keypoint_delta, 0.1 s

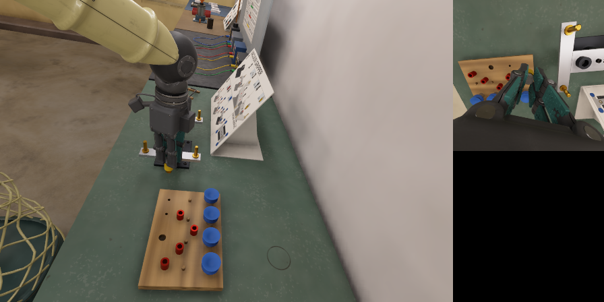R -71 384 429, -1 100 -1, 33 1 94, 13. Camera 1390, 11 62 77, 99 -17 0

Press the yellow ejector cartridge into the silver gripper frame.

R495486548505501514496500489
